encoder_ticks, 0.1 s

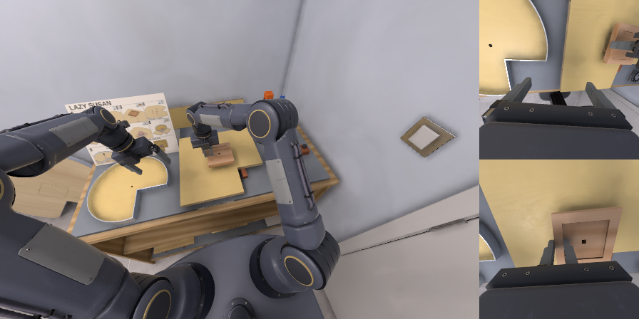R joints -25 55 1 68 -21 68 36, 549 8 118, 0 0 -100, -1 -100 0, 18. L joints -19 21 -25 93 4 67 -6, 464 213 203, 0 -26 -97, 0 -97 26, 110. Torso joints 504. Base. Head -14 52. Camera 47 -17 691, 60 -15 -79, -24 -97 0
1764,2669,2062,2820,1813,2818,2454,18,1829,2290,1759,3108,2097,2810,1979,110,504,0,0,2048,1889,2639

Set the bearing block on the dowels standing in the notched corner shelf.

1770,2678,2064,2819,1814,2814,2447,0,1829,2290,1759,3108,2097,2810,1979,110,504,0,0,2048,1890,2639
